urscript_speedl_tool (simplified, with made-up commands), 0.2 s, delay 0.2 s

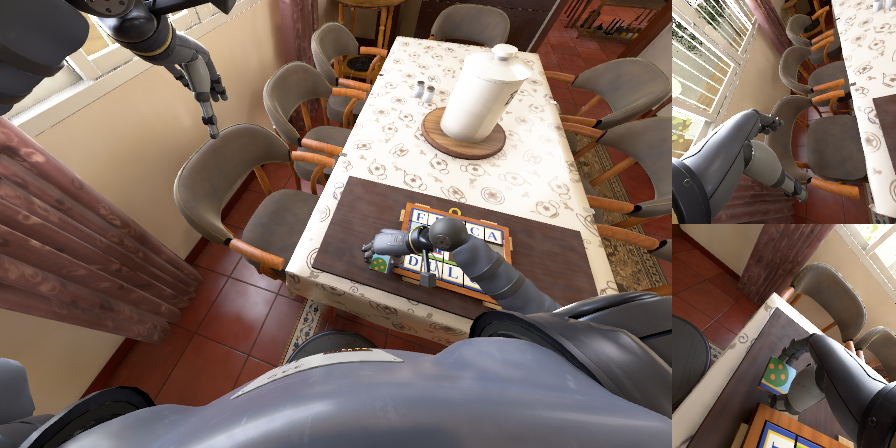R 128 599 252, -1 100 0, -94 -1 33, 51, tips 15 12 124, 24 78 126, 6 78 125, -10 41 57, -22 41 52. L -215 233 388, 0 100 0, 18 0 -98, 96, tips 15 12 123, 21 -106 124, 4 -106 125, -13 -107 122, -28 -104 102. Base. Camera 653, 0 84 54, 100 0 0

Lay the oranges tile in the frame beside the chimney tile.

right: speedl(in_tool([-0.105, -0.214, -0.029, -0.03, 0.01, 0.00]), a=5)
right: rq_move(160)
right: set_thumb([0.000, 0.000, 0.000])
right: set_index([0.000, 0.000, 0.000])
right: set_middle([0.000, 0.000, 0.000])
right: set_ring([0.000, 0.000, 0.000])
right: set_little([0.000, 0.000, 0.000])
left: speedl(in_tool([0.000, 0.000, 0.000, 0.00, 0.00, 0.00]), a=5)
left: rq_move(0)
left: set_thumb([0.000, 0.000, 0.000])
left: set_index([0.000, 0.000, 0.000])
left: set_middle([0.000, 0.000, 0.000])
left: set_ring([0.000, 0.000, 0.000])
left: set_little([0.000, 0.000, 0.000])
set_base([0.000, 0.000, 0.00])
